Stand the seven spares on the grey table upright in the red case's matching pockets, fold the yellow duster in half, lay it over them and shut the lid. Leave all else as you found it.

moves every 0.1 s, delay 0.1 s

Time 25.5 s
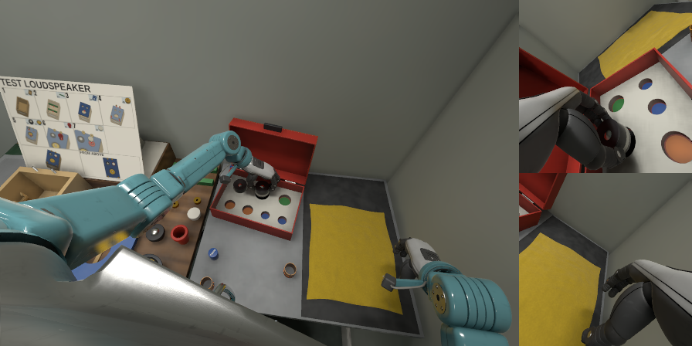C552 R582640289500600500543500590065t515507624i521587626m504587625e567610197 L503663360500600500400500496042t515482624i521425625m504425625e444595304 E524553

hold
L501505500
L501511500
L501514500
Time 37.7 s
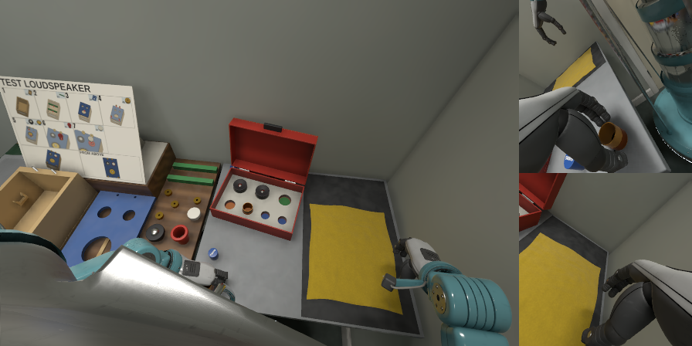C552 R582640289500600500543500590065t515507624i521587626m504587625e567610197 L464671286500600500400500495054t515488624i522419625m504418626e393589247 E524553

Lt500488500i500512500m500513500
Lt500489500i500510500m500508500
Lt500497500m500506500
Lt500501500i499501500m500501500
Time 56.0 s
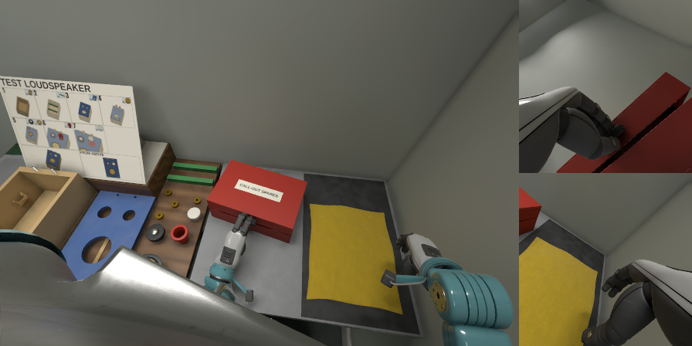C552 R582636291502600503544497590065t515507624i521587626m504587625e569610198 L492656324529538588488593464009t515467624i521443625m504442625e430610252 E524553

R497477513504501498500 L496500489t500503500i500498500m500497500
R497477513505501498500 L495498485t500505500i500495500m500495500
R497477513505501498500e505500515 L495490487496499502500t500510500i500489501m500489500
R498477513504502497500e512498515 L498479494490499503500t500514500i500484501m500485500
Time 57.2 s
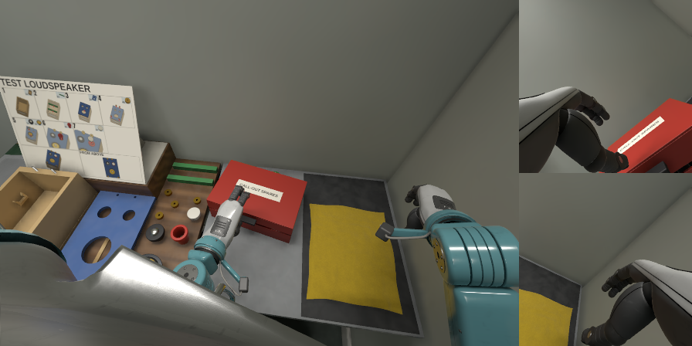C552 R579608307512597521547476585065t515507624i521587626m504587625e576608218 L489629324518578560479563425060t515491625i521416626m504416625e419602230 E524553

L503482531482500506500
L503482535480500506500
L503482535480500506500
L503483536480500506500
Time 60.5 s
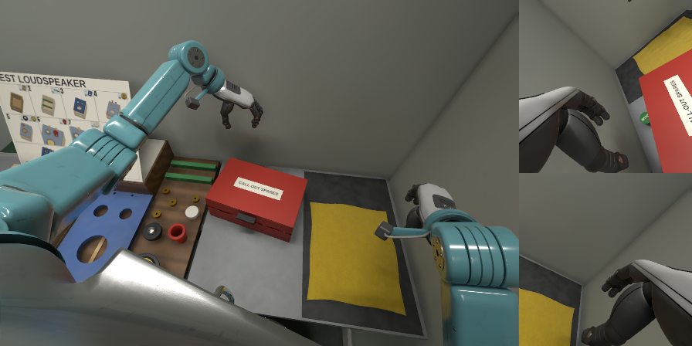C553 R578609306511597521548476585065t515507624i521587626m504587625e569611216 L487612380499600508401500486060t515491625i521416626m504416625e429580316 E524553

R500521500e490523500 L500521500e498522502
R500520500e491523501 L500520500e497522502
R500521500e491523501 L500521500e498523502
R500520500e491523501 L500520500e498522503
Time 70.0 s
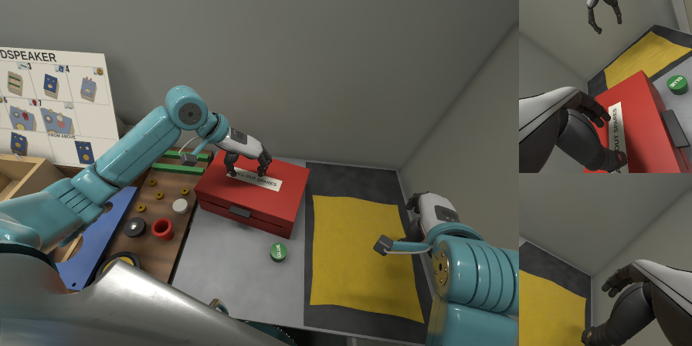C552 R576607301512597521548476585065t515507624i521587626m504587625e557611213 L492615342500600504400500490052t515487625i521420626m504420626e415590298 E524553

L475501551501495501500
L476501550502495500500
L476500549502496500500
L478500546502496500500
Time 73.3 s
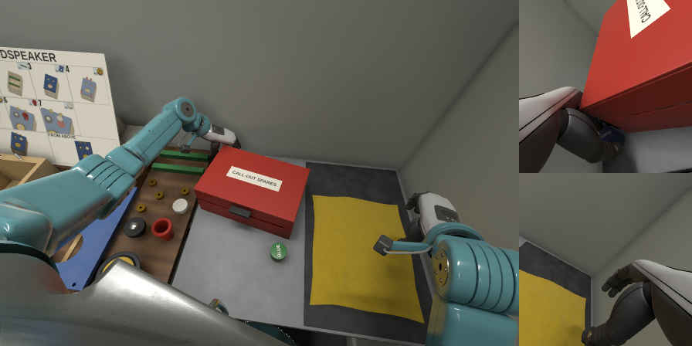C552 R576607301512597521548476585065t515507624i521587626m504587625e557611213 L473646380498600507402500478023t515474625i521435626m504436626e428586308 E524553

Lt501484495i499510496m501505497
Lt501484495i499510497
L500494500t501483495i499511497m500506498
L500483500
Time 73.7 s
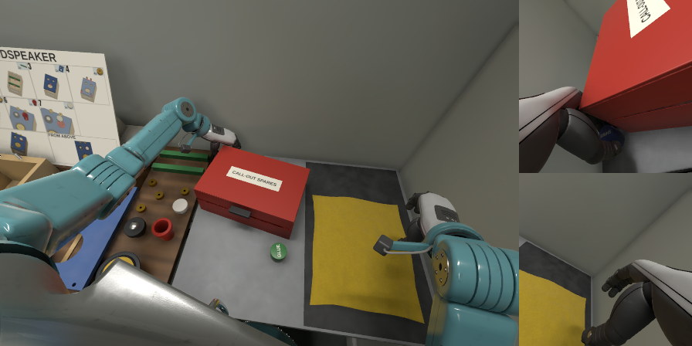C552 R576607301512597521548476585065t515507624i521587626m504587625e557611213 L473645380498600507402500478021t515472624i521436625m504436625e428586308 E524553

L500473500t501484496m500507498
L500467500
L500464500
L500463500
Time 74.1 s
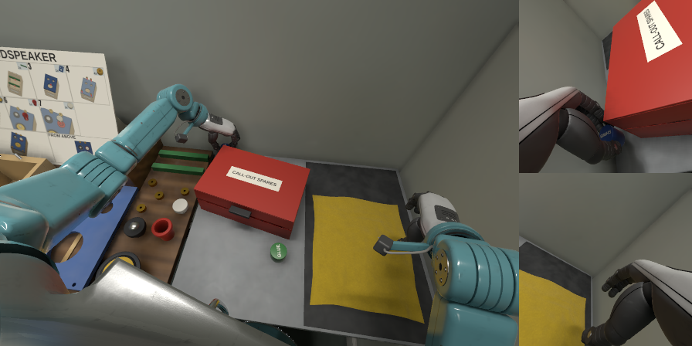C552 R576607301512597521548476585065t515507624i521587626m504587625e557611213 L473632380498600507403500478021t515472624i521437626m504437625e424584309 E524553

L500463499
L501463498
L502467491500502500500
L505474478500505500500
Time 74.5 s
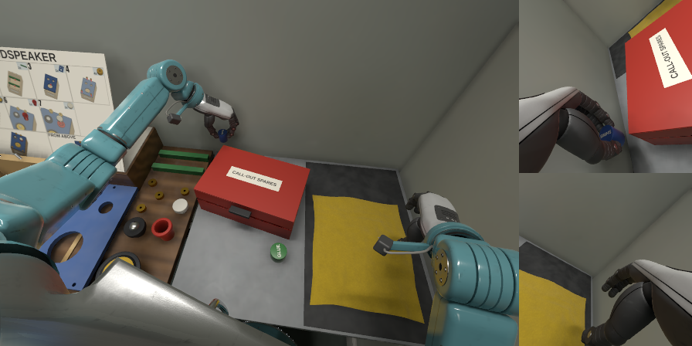C552 R576607301512597521548476585065t515507624i521587626m504587625e557611213 L473618380498600507402500478021t515472624i521437626m504437625e421581310 E524553

L507484463499509500500
L510493452499511500500
L511499447499512500500
L512501445499512499500
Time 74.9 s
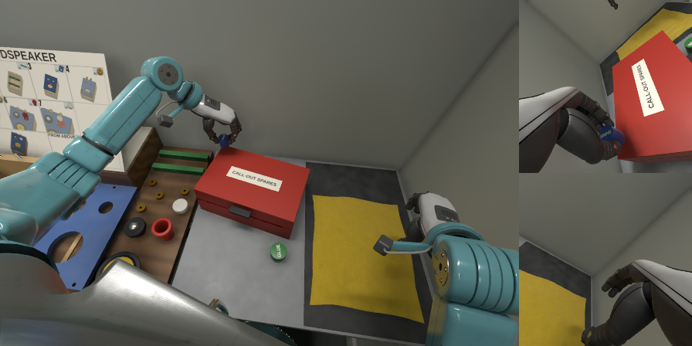C552 R576607301512597521548476585065t515507624i521587626m504587625e557611213 L476613363499600507400499491021t515472624i521437626m504437625e415582306 E524553

L511501445499512499500
L512501445500512500500
L512500446500512500500
L512500446499512500500e493507484
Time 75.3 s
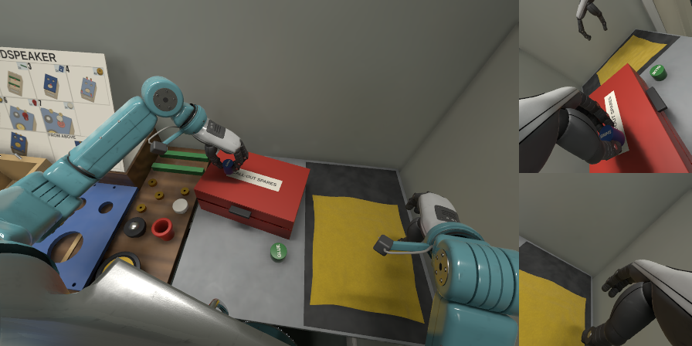C552 R576607301512597521548476585065t515507624i521587626m504587625e557611213 L481613340500600508400499508021t515472624i521437626m504437625e408585298 E524553

L511500445499512500500e495508485
L511501445499513500500
L512502446499513500500
L512503447499513499500
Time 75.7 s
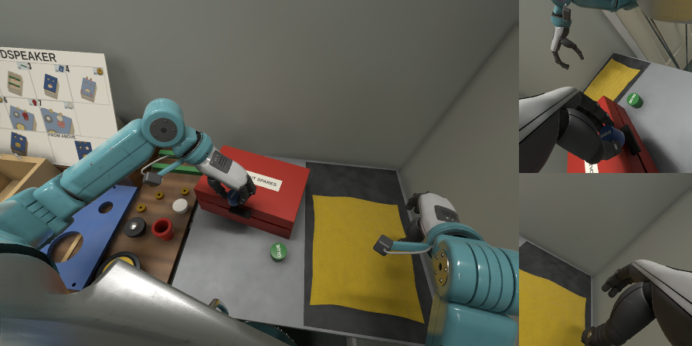C552 R576607301512597521548476585065t515507624i521587626m504587625e557611213 L486613317501600508403499526021t515472624i521437626m504437625e405588291 E524553

L510514455499510499500
L506532470499506500500
L503547485
L501553495500501500500
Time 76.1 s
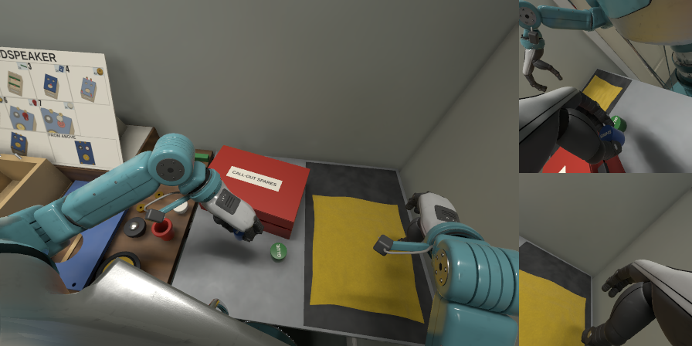C552 R576607301512597521548476585065t515507624i521587626m504587625e557611214 L490622301502600506407500537021t515472624i521437626m504437625e404592285 E524553

L500549499e501510480
L500540500
L500530500
L499521500
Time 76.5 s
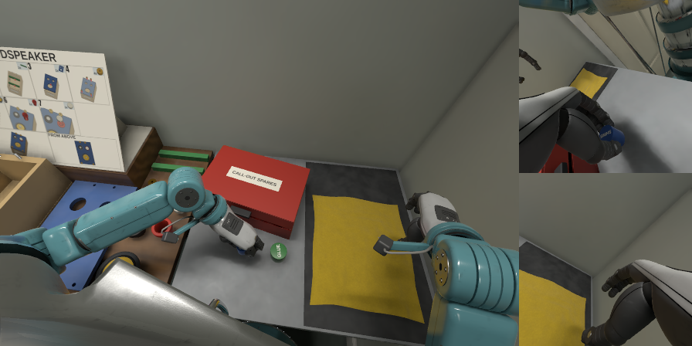C552 R576607301512597521548476585065t515507624i521587626m504587625e557611213 L490641300502600506407500538021t515472624i521437626m504437625e405595277 E524553

L500513501
hold
L500501500
hold
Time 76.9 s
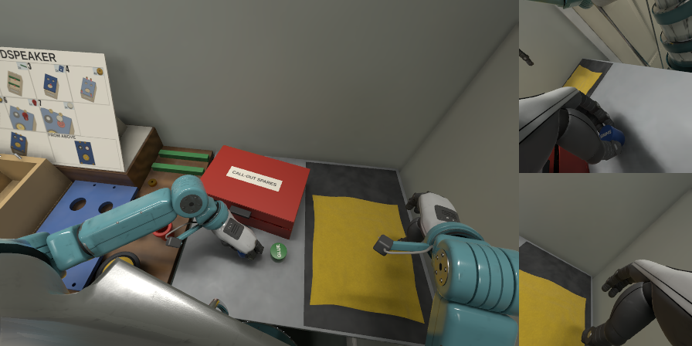C552 R576607301512597521548476585065t515507624i521587626m504587625e557611213 L490646300503600507407500538021t515472624i521437626m504437625e405596276 E524553

hold
Lt501488497i500508498m500504499
Lt500496499i500503499m500501499
Lt500501500i500499500m500499500
Lt500501500m500499500
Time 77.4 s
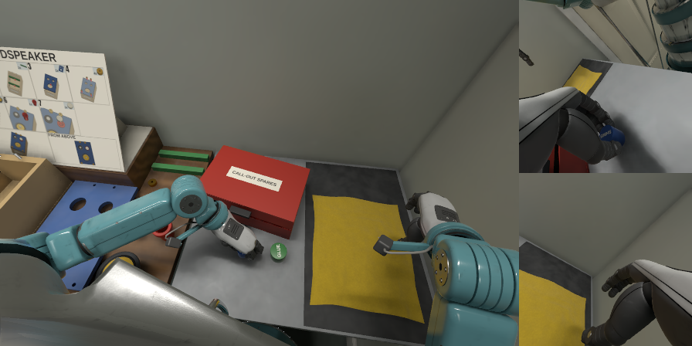C552 R576607301512597521548476585065t515507624i521587626m504587625e557611213 L490646300503600507407500538022t515473625i522436626m504436625e405596276 E524553

L500499500t500502500i500498500m500498500
L500498500t500502500i500498500m500498500
L500495500t500505500i500494500m500494500
L500491500t500509500i500489500m500489500
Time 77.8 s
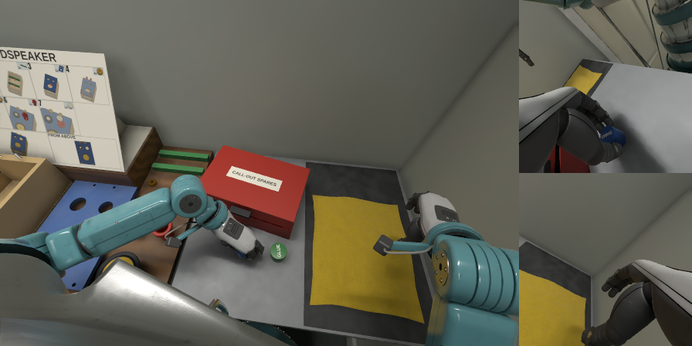C552 R576607301512597521548476585065t515507624i521587626m504587625e557611213 L490645300502600507407500538027t515475625i522433626m504434626e405596276 E524553

L500484500t500514500i500485500m500485500
L500480500t500512500i500487500m501487500
L500486500
hold
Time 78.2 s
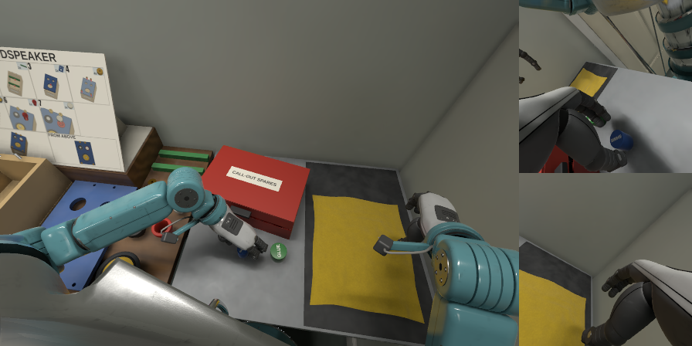C552 R576607301512597521548476585065t515507624i521587626m504587625e557611213 L490638300503600507407500538057t515490625i522417626m504417626e404595278 E524553

hold
hold
hold
R500498500e507498498 L500498500
R500491500501500499500e522491497 L500492501e497487506
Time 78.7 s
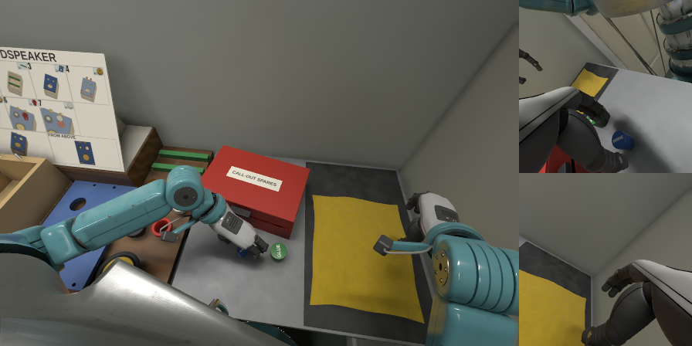C552 R576607301512597521548476585065t515507624i521587626m504587625e557611213 L490638300502600507407500538059t515491625i522416626m504416626e404595278 E524553

R500483500e534481496 L501484501e494475511
R499477499e538473499 L500477500e494468512
R500473499e535470503 L500472499e494467510
R500475500e521472502 L500475500e496470507
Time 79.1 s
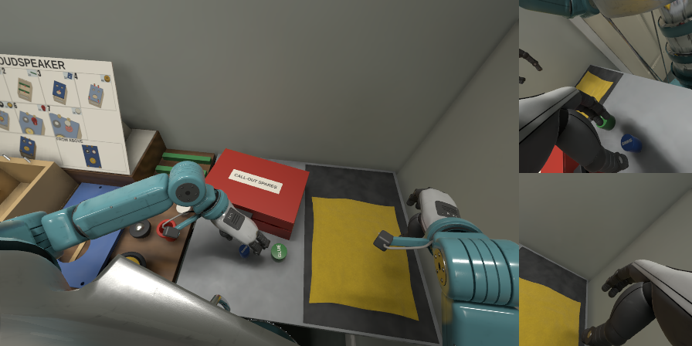C552 R577605303513597522547475584065t515507624i521587626m504587625e574609216 L491636303502600507407500538059t515491625i522416626m504416626e403591285 E524553

R500478500e508475500 L500478500e497472504
R500479500e501477499 L500479500e498473503
R500478500e499477499 L500478500e498473504
R500479500e499477499 L500478500e498473504
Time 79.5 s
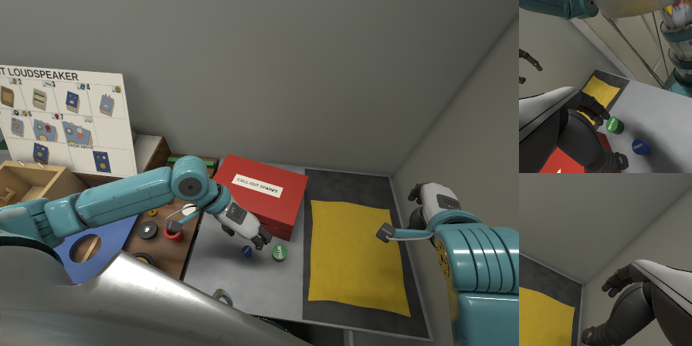C552 R578605306513597522547475584065t515507624i521587626m504587625e577608218 L492636305502600507407500538059t515491625i522416626m504416626e403588289 E524553

R500481500e499478498 L500481500e498473503
R500486500e499479495 L500486500e499475502
Re499486495 Le499483502
hold
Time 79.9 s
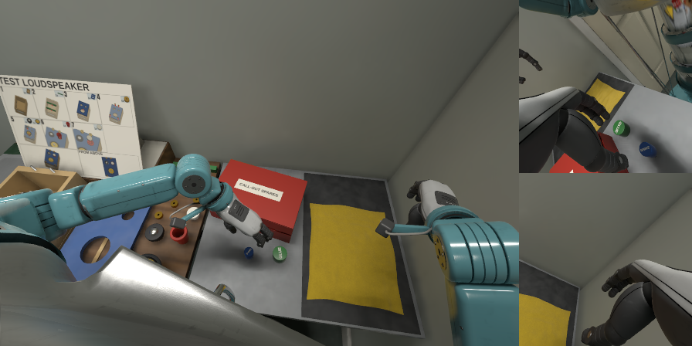C552 R579607308512597522547475584065t515507624i521587626m504587625e577609219 L493638307502600507407500538059t515491625i522416626m504416626e404588292 E524553

L500500501
hold
hold
hold
Le501503497
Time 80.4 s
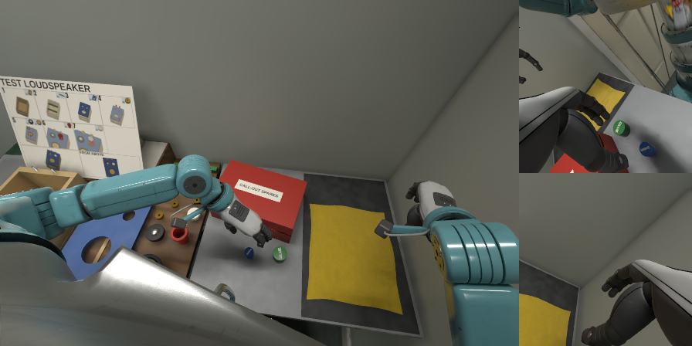C552 R579608308512597522547475584065t515507624i521587626m504587625e577608218 L493639307502600507407500538059t515491625i522416626m504416626e404587293 E524553

Le504510490
Le506515484
Le508517482
L500500500500499499500e508516481
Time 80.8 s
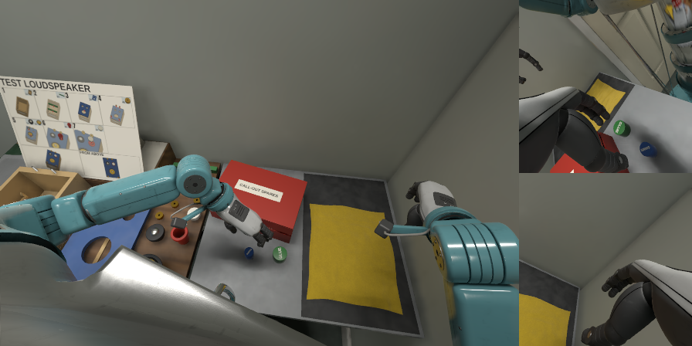C552 R579608308512597522547475584065t515507624i521587626m504587625e577608218 L493638307503600506407500538059t515491625i522416626m504416626e406592287 E524553

L499501501501496497500e500510481
L498502502503492494500
L497503502504488491500
L497503503504485489500
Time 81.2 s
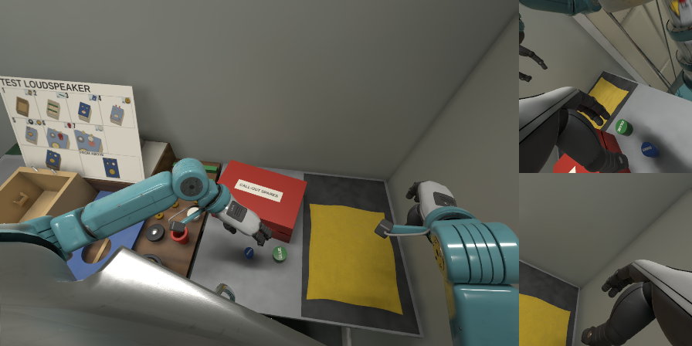C552 R579608308512597522547475584065t515507624i521587626m504587625e577608218 L493639308507599508405504532059t515491625i522416626m504416626e405594281 E524553

L496504503504484488500
L496504503505484488500
L497504503505484488500
L498504503505485488500
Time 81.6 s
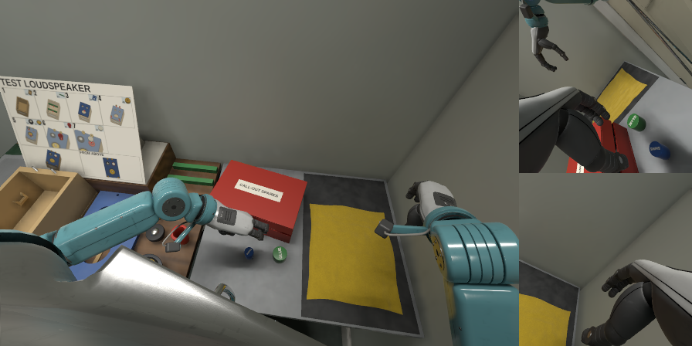C552 R579608308512597522547475584065t515507624i521587626m504587625e577608218 L492640309520596517402518511059t515491625i522416626m504416626e399593269 E524553

L498504503505485488500e498502464
L497505503505484488500e501502464
L497505502504484488500e502501468
L497504502505484488500e502500473
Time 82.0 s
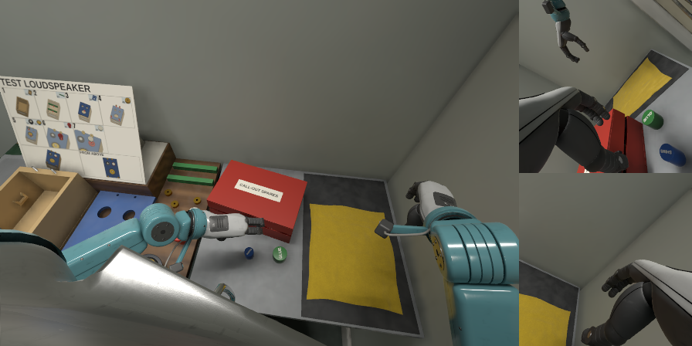C552 R579608308512597522547475584065t515507624i521587626m504587625e577608218 L491642311533589531408538489059t515491625i522416626m504416626e398594252 E524553

L498504503505485488500e502499479
L498505503505485488500
L498505503504484488500
L498505502504484488500
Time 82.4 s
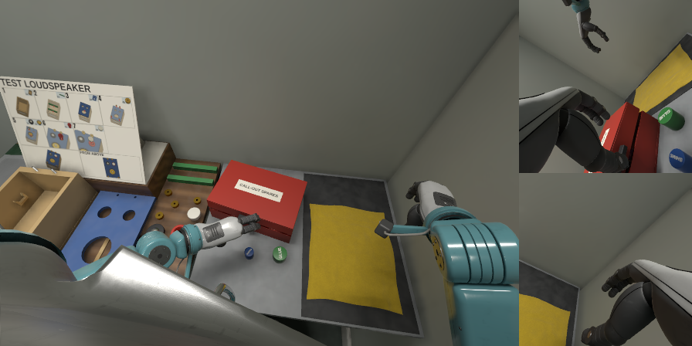C552 R579608308512597522547475584065t515507624i521587626m504587625e577608218 L490644313539581543419552474059t515491625i522416626m504416626e398593246 E524553

L498504502505484488500
L498504503505484488500
L499504503505484488500
L499504503505485488500
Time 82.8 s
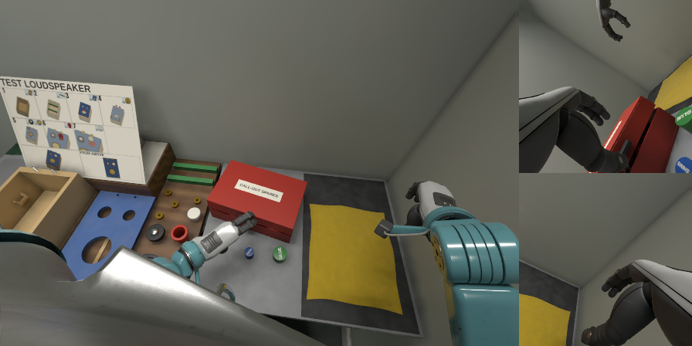C552 R579608308512597522547475584065t515507624i521587626m504587625e577608218 L490645314540571558437567461059t515491625i522416626m504416626e399594246 E524553

L499504503504485488500
L499505503504484488500
L499505503504484488500
L500505504505485489500
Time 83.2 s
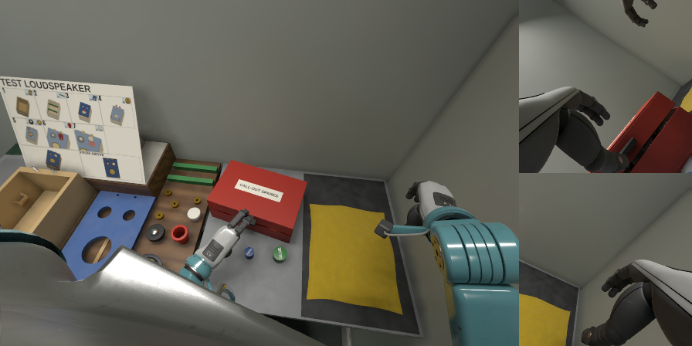C552 R579608308512597522547475584065t515507624i521587626m504587625e577608218 L489647316537560571460579454059t515491625i522416626m504416626e407599242 E524553

L501508508504487490500
L503511512503490492500
L505510516501494496500
L507508519
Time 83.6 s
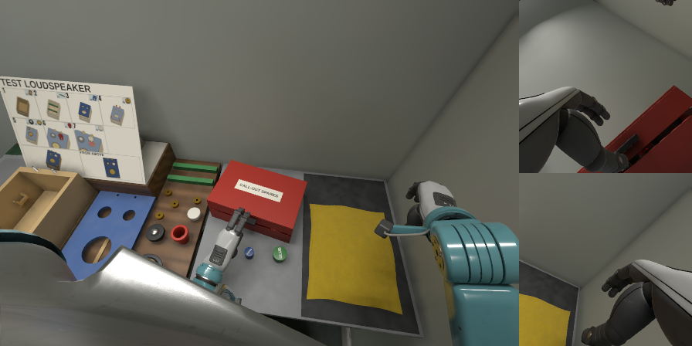C552 R579608308512597522547475584065t515507624i521587626m504587625e577608218 L489650320531551580481586453059t515491625i522416626m504416626e418605241 E524553

L507505520
L506501517
L504494511
L502487505
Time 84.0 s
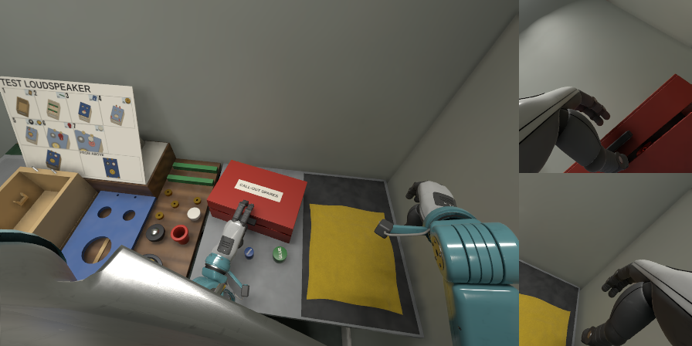C553 R579608308512597522547475584065t515507624i521587626m504587625e577608218 L492652328530550581482586453059t515491625i522416626m504416626e423607246 E524553

L501483502499500500500
L501480503499500500500
L502476505499500501500t501498500
L503472507498500501500
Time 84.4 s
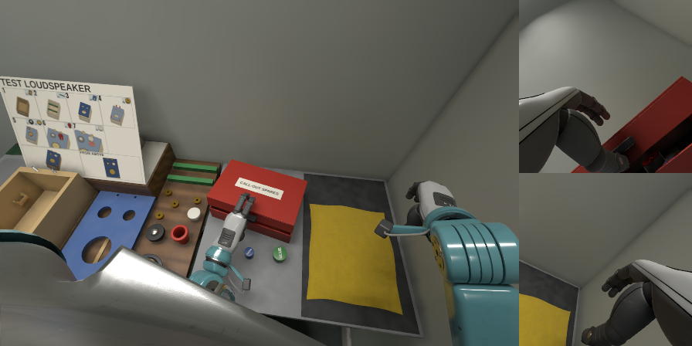C552 R579608308512597522547475584065t515507624i521587626m504587625e577608218 L493645329530551581482586452061t515492625i522416626m504416626e422606244 E524553

L504468511498500501500
L505466515497500501500e507500489
L507465519497500501500e511503494
L508465522498500501500t500497500e513505501
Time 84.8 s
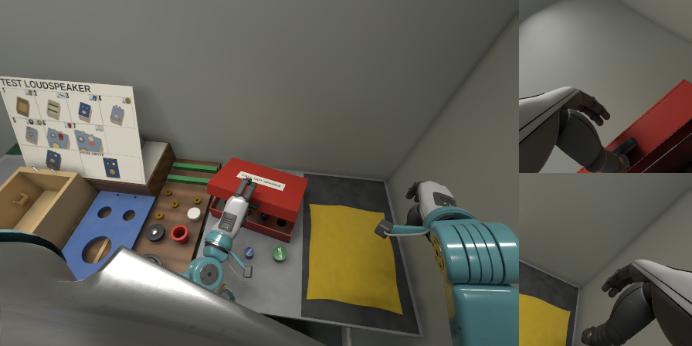C552 R579608308512597522547475584065t515507624i521587626m504587625e577608218 L494633334529555579481584449061t515492625i522416626m504416626e422606239 E524553

L509465524500500500500e511506511
L510468526502500499500e506506523
L511472528503500499500t500497499e505506531
L512475530504500499500e509506532
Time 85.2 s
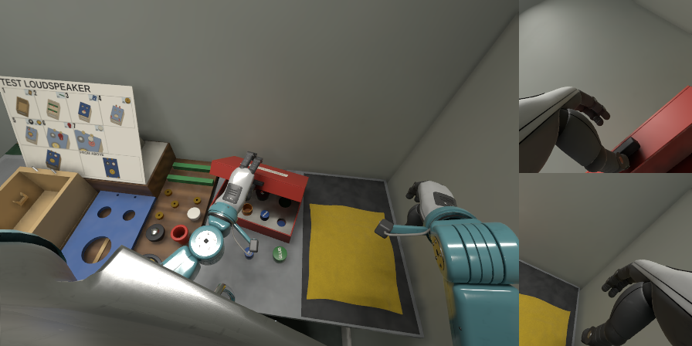C552 R579608308512597522547475584065t515507624i521587626m504587625e577608218 L498619344529555578481583448060t515491625i522416626m504416626e427608243 E524553

L512479533504500499500
L513482534504500498500
L513486534504500498500e513502534
L512490533504500499500e508499537
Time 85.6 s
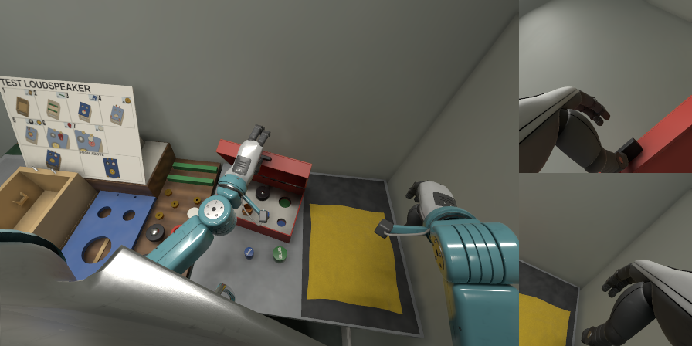C552 R579608308512597522547475584065t515507624i521587626m504587625e577608218 L503609357530550581483587453058t515490624i522416626m504416626e432610257 E524553

L511494531504500499500e508498534
L510496528503500499500t499500501
L509499524503500499500t500501501
L508500521503500499500
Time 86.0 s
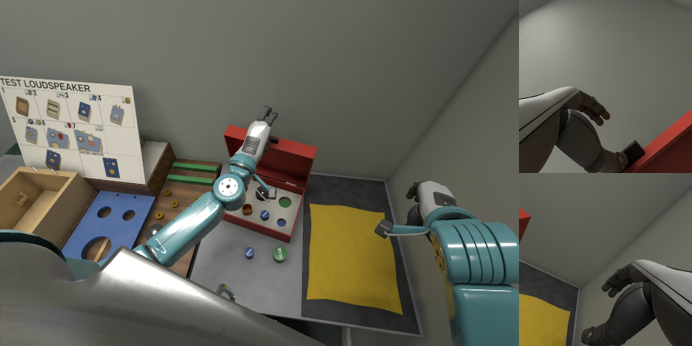C552 R579607307513597522547475584065t515507624i521587626m504587625e577608218 L508606371531545584484589458058t515489624i522416626m504416626e436610270 E524553

L506501516502500499500t500501500
L504501512
L503501507
L502501504
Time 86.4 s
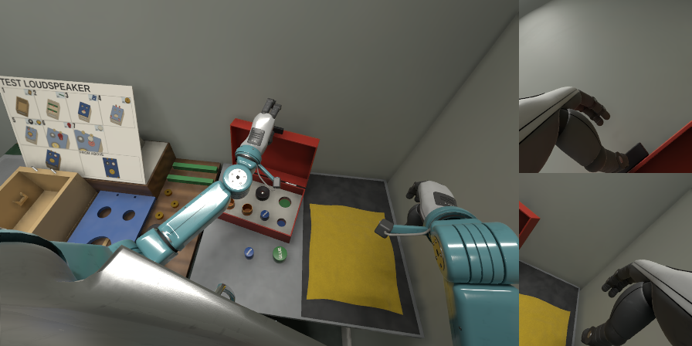C552 R579607308512597522547475584065t515507624i521587626m504587625e577608218 L510606378531542585485591461059t515490624i522416626m504416626e439608277 E524553

L501501502501500500500
hold
hold
hold
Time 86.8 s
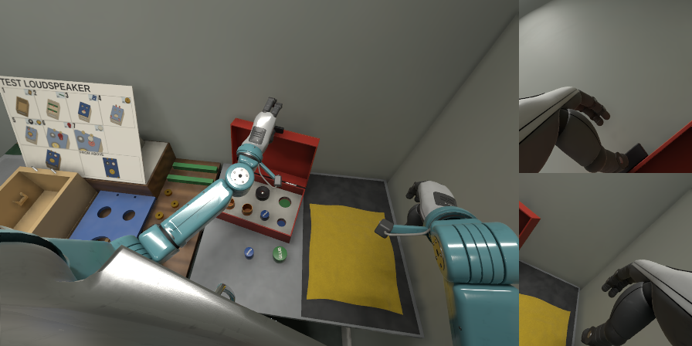C552 R579607308512597522547475584065t515507624i521587626m504587625e577608218 L511606379531541586485591461059t515491624i522416626m504416626e440608279 E524553

L501500499500501500500
L504500495500503500500
L510500487500508500500e496501495
L517501477500514501500e493501491
L523504467500520502500e490502489
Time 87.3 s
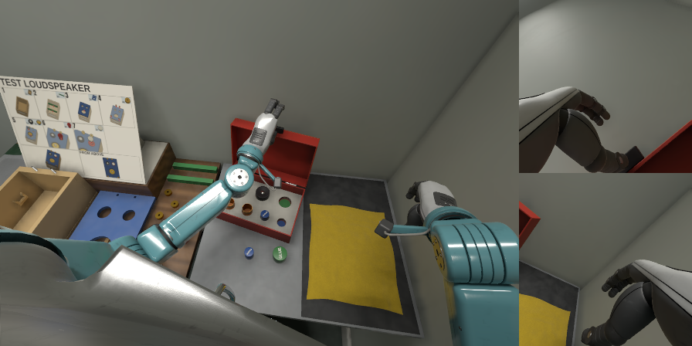C552 R579607308512597522547475584065t515507624i521587626m504587625e577608218 L514606375538541583482591463059t515491624i522416626m504416626e438608277 E524553

L526511457497524504500e486502487
L525520447493527508500e483501485
L521528440489528512500e481500483
R500500500 L512538435485526516500e479499482
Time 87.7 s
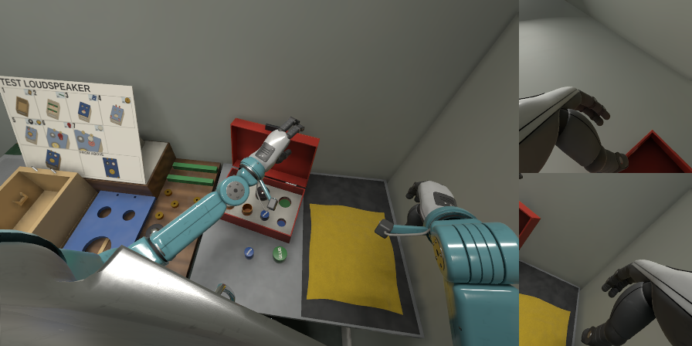C553 R579608307512597522547475584065t515507624i521587626m504587625e577608218 L524611359558548566465588467059t515491624i522416626m504416626e434609272 E524553

L501546435481521520500e478498482
L488551438478515524500e478497482
L475552445477509526500e479496482
L465548453478502527500e480495483
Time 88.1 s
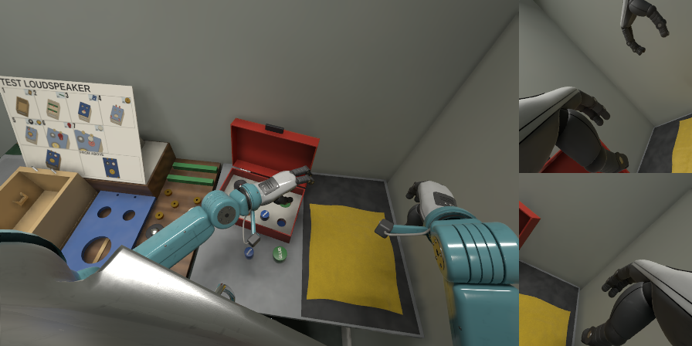C552 R579608308512597522547475584065t515507624i521587626m504587625e577608218 L525630331556577532433564462059t515491624i522416626m504416626e426608263 E524553

L458540462481495527500e482494484
L455532471484490525500e484494485
L457523479488488522500e487494488
L463516485491488518500e490495490
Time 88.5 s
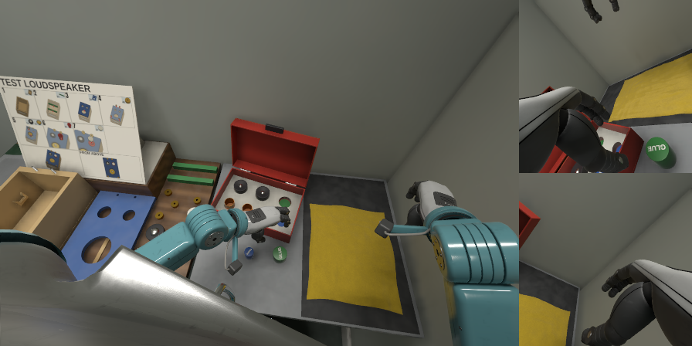C552 R579607308512597522547475584065t515507624i521587626m504587625e577608218 L508648313522597508419522446059t515491624i522416626m504416626e418606256 E524553

L471510490494489513500e493497493
L481505494497492508500e495498496
L491502498499497504500e498499498
hold
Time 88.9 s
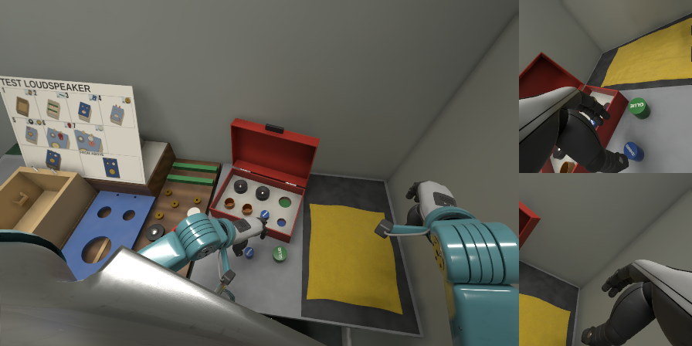C552 R579608308512597522547475584065t515507624i521587626m504587625e577608218 L494653308501600500427501432059t515491624i522416626m504416626e414604252 E524553

L500500500
hold
hold
L500511500t500496500i499502500m500504500
L500523500500499500500t500495500i499504500m500505500
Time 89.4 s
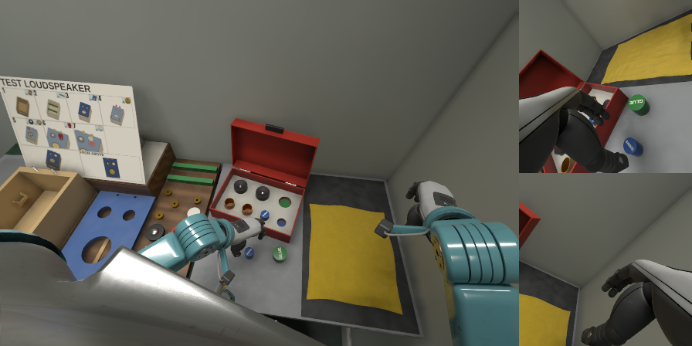C552 R579608308512597522547475584065t515507624i521587626m504587625e577608218 L493655308500600500426500432058t515490624i521416626m504417626e414604252 E524553

L500532500t500495500m500505500
L501534500t500501500i500500499m500501500
L500529500t500491499i500505499m500503499
L500521500t500499500i500502500m500501500
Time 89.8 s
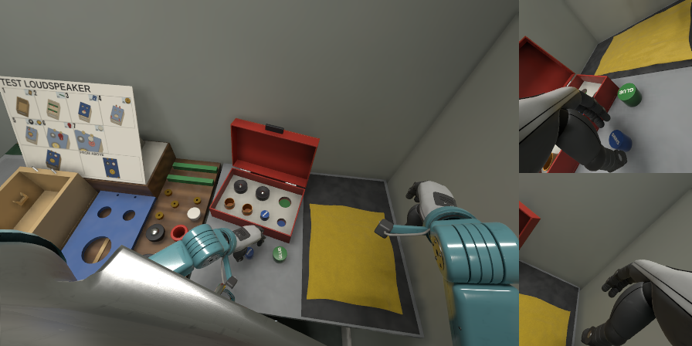C552 R579608308512597522547475584065t515507624i521587626m504587625e577608218 L493668308500600500427500432050t515486624i521420625m505421625e417606251 E524553

L500511500t500493499i500505500m500503499
Lt500502500i501500500m500499500
hold
Li500498500
hold
